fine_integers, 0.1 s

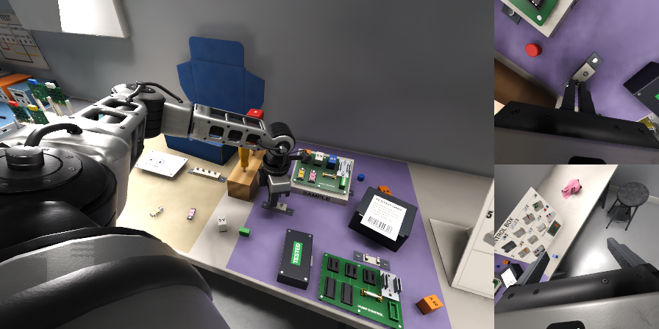R 377 -404 1278, 62 -25 -74, -37 -93 0, 110. L 434 333 853, 0 0 -100, -54 -84 0, 8. Base. Head 48 40. Camera 97 63 1344, 51 57 -64, 75 -67 0
37685,-40367,127781,27584,-5318,10628,11000,43425,33283,85327,30146,-8821,15,755,0,0,0,8417,6982

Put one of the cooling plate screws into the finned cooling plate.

37670,-40373,127788,27584,-5319,10630,11000,43498,33216,88127,30149,-8810,25,37,-28,2,-1,8415,6982
